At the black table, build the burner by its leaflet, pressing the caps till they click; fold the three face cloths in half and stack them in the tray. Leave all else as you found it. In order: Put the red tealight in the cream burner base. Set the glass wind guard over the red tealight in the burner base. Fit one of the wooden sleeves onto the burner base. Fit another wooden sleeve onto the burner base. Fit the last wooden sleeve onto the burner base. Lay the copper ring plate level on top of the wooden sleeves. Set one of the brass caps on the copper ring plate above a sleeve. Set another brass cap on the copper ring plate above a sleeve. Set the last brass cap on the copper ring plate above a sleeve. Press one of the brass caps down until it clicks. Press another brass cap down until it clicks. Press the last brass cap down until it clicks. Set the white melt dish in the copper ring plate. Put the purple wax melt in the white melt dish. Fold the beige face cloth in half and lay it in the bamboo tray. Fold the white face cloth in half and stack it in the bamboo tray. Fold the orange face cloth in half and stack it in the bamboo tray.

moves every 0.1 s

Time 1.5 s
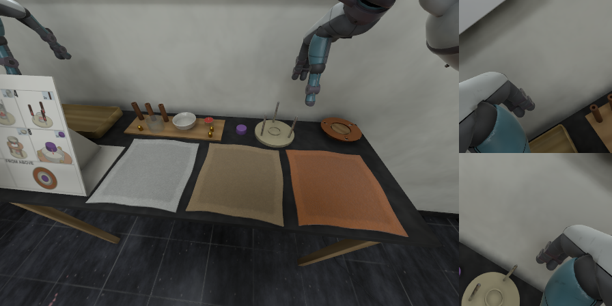C549 R551547351500600500511500599119t521486652i530630654m506630655e646531279 L374536363499600500490500400119t521513652i530370654m506370654e339561263 E506549

hold
E510497
E534491
E567482
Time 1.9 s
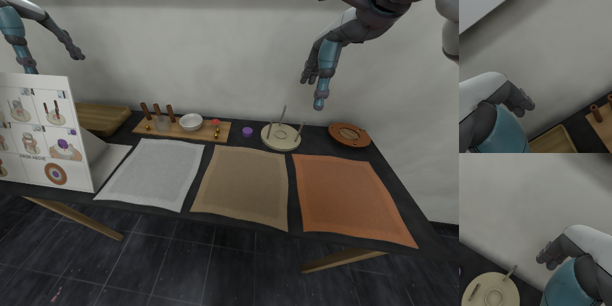C547 R559547346500600500518500598119t521486652i530630654m506630655e649532267 L384537372499600500483500402119t521513652i530370654m506370654e342562275 E510547

E600473
E622466
E630464
E621467
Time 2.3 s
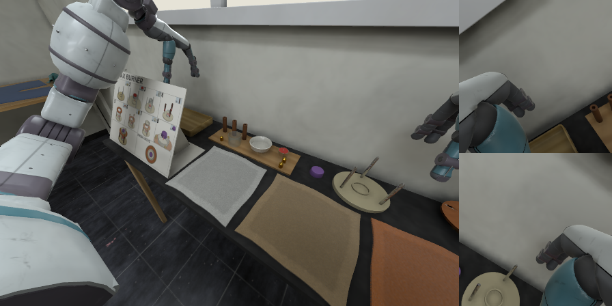C540 R603550309500600500558500581119t521486652i530630654m506630655e651534199 L456539406500600500443500418119t521513652i530370654m506370654e376564337 E535540

E596474
E561483
hold
hold
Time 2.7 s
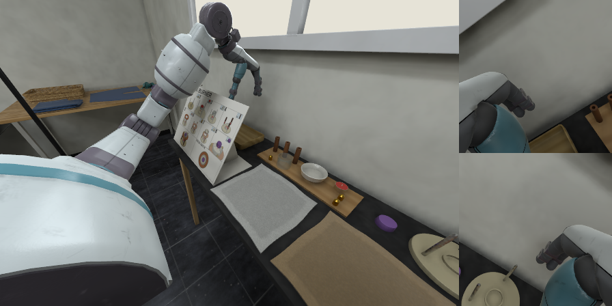C535 R624552269500600500582500557119t521486652i530630654m506630655e633536150 L518541410500600500418500442119t521513652i530370654m506370654e420566372 E555535

hold
hold
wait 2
E498501
E485502
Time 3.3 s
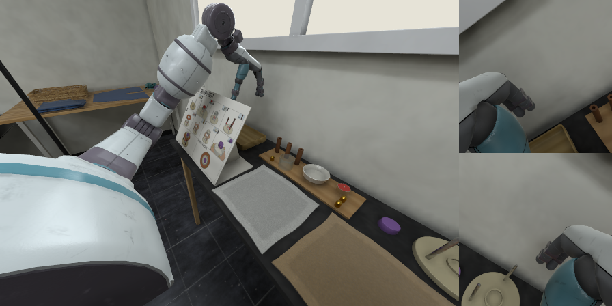C535 R624552269500600500582500557119t521486652i530630654m506630655e633536150 L518541410500600500418500442119t521513652i530370654m506370654e420566372 E555535

E459505
E426509
E394512
E371515
